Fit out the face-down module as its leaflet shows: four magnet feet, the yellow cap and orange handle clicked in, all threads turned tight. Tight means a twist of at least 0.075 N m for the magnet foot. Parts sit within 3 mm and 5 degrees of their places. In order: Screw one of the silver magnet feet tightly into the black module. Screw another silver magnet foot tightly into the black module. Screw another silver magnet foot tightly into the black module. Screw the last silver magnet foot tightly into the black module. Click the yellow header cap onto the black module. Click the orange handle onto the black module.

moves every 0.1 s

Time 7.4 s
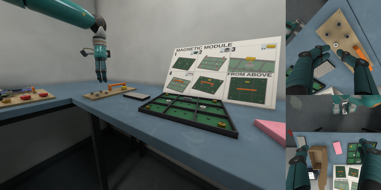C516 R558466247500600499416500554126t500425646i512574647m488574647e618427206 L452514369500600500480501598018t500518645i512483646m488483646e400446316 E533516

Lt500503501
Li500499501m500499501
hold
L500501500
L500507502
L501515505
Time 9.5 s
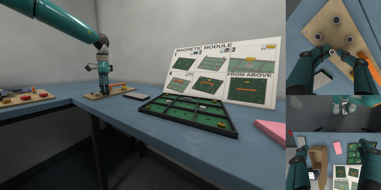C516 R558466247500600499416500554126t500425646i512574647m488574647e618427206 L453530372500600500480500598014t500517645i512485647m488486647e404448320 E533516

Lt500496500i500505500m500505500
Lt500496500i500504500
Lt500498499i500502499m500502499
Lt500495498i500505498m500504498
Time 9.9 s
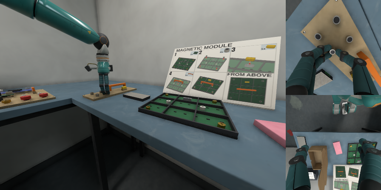C516 R558466247500600499416500554126t500425646i512574647m488574647e618427206 L453530372500600500480500598008t500514645i512488647m488489647e404448320 E533516

Lt500491496i500508497m500507497
L500499500t500490495i500509496m500508496
Lt500489496i500510497m500508497
L500498500t500490496i500510496m500508497
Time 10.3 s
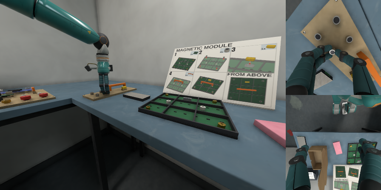C516 R558466247500600499416500554126t500425646i512574647m488574647e618427206 L453530372500600500480500598005t500512644i512489646m488491646e404448320 E533516

L500497500
L500494500
L500490500
L500485500
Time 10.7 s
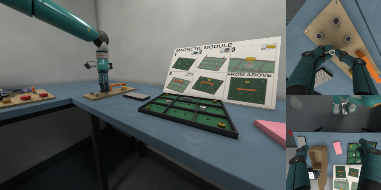C516 R558466247500600499416500554126t500425646i512574647m488574647e618427206 L453526372500600500480500598005t500512644i512489646m488491646e403448319 E533516

L500480500
L500483500
L500492500
hold
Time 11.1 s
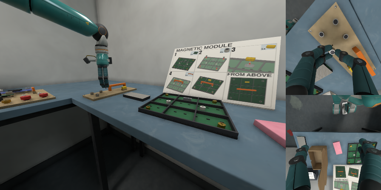C516 R558466247500600499416500554126t500425646i512574647m488574647e618427206 L453521372500600500480500598005t500512644i512489646m488491646e402447318 E533516

hold
L502488499500498500500
L505476496500495500500
L514477487500492500500
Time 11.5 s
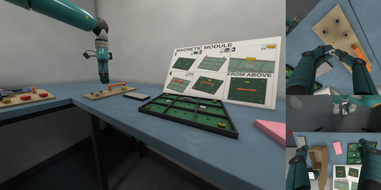C516 R558466247500600499416500554126t500425646i512574647m488574647e618427206 L454514371500600501475500597004t500512644i512489646m488491646e402446317 E533516

L524486478499489500500
L535492469499485500500
R500500500 L542495462500483500500
L545497458500482500500e514491507
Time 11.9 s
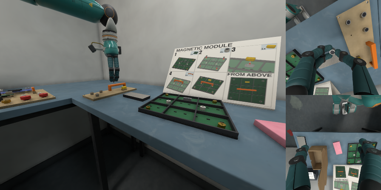C516 R558466247500600499416501554126t500425646i512574647m488574647e618427206 L470511356500600501454499589004t500512644i512489646m488491646e404444319 E533516

L546497457499481500500e521488510
L546497457499481500500e525489512
L546498458499481499500e530490513
L543499460500482499500e532489512
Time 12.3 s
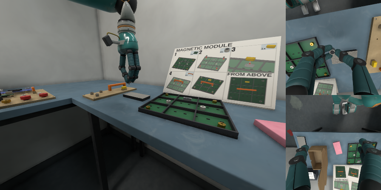C516 R558466247500600499416501554126t500425646i512574647m488574647e618427206 L489510337500600500431499573004t500512644i512489646m488491646e415439324 E533516

L539499463500483499500e533488510
L532504470499486499500
L524510477499489500500
L515518486499493500500
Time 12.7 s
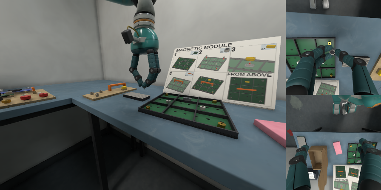C516 R558466247500600499416501554126t500425646i512574647m488574647e618427206 L502513325499600501419499558004t500512644i512489646m488491646e428436328 E533516

L508524493t500491496m500506498
L502522498
L500514500
L500508500
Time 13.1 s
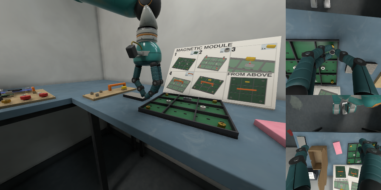C516 R558466247500600499416501554126t500425646i512574647m488574647e618427206 L503521324500600500418500558005t500512644i512489646m488491646e432439330 E533516

L500504500
hold
hold
L501503501
L502506502
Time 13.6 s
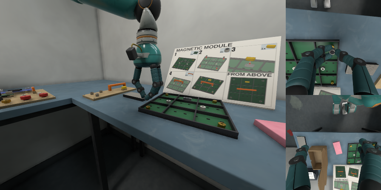C516 R558466247500600499416500554126t500425646i512574647m488574647e618427206 L503522324500600500418500558005t500512644i512489646m488491646e433439330 E533516

L503507503
L503507502
L501507501
L500507501
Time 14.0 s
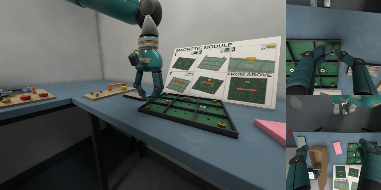C516 R558466247500600499416500554126t500425646i512574647m488574647e618427206 L504525325500600500418500558005t500512644i512489646m488491646e434441331 E533516

L500506501
L500506500
L500505500
L500503500
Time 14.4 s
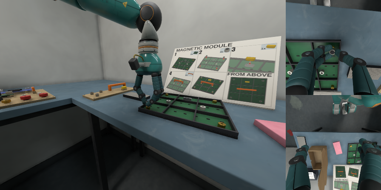C516 R558466247500600499416500554126t500425646i512574647m488574647e618427206 L504528325500600500418500558005t500512644i512489646m488491646e435442332 E533516

L500502500
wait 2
L500501500
L500502500
L500502500501501500500
L500502500501505500500
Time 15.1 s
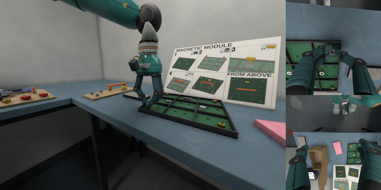C516 R558466247500600499416500554126t500425646i512574647m488574647e618427206 L504528325500600500419500558004t500512644i512490646m488491646e435442332 E533516

L500502500500517500500e500499500
L500502501500531500500
L501502501500544501500
L501502501500554501500e502502501
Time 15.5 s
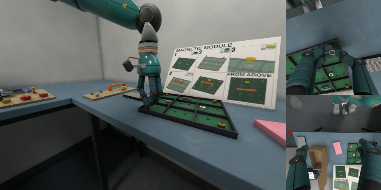C516 R558466247500600499416500554126t500425646i512574647m488574647e618427206 L505528326500600500450500587004t500511644i512490646m488491646e435442332 E533516

L501502501500558500500
L501502501500559500500
L501502501500559500500e502503501
L502502501500559501500
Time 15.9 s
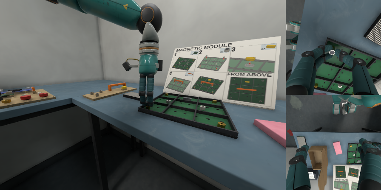C516 R558466247500600499416500554126t500425646i512574647m488574647e618427206 L505528326500600500534500594004t500511644i512490646m488491646e435443332 E533516

L502502500501558501500
L501502500501560500500m500507497e501503501
L501502499500560500500
L501501499500559500500
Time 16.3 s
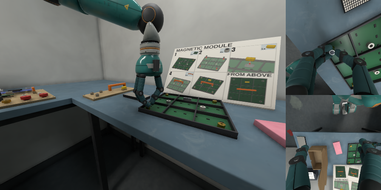C516 R558466247500600499416500554126t500425646i512574647m488574647e618427206 L506528325500600500594500535004t500511644i512490646m488491646e436445333 E533516

L501501499500559500500e500504501
L500502499500559500500
L500501499500559500500e500500500
L500501499500559500500
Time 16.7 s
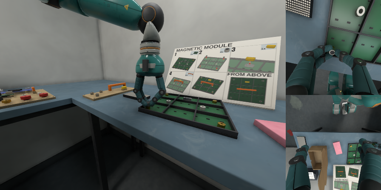C516 R558466247500600499416500554126t500425646i512574647m488574647e618427206 L506528325500600500587500450004t500511644i512490646m488491646e435445333 E533516

L500501499500558500500
L499501499500559500500
L499501499500559500500e498501500
L499501500500558500500
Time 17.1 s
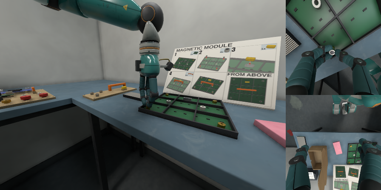C516 R558466247500600499416501554126t500425646i512574647m488574647e618427206 L505528324500600500518500402004t500511644i512490646m488491646e434447333 E533516

L499501500500559500500
L499501500500559500500e498502500
L499501500500558500500
L499501501500558500500
